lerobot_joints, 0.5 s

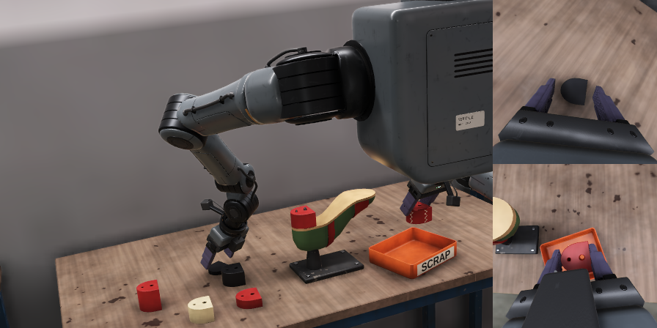R joints -16 -3 -2 123 -10 -72 -1, 444 -185 903, 56 12 -82, 20 -98 -1, 53. L joints 76 30 -124 73 -36 -32 -20, 612 310 802, 49 26 -83, 46 -89 0, 73. Torso joints 491. Base. Camera -885 613 1524, 92 -25 -30, -29 -95 -10
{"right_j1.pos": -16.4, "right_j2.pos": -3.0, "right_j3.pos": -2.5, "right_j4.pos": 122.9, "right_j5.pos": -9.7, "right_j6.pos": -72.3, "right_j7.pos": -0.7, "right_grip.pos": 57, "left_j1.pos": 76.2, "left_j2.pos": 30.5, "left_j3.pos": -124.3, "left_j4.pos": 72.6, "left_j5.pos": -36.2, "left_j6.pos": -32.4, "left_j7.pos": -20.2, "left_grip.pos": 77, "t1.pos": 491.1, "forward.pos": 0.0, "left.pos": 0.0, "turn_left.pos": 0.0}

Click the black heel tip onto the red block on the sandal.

{"right_j1.pos": -16.4, "right_j2.pos": -3.1, "right_j3.pos": -2.4, "right_j4.pos": 123.0, "right_j5.pos": -9.8, "right_j6.pos": -72.3, "right_j7.pos": -0.8, "right_grip.pos": 47, "left_j1.pos": 73.6, "left_j2.pos": 28.3, "left_j3.pos": -124.7, "left_j4.pos": 67.2, "left_j5.pos": -33.4, "left_j6.pos": -30.5, "left_j7.pos": -22.0, "left_grip.pos": 77, "t1.pos": 491.1, "forward.pos": 0.0, "left.pos": -0.1, "turn_left.pos": 0.0}
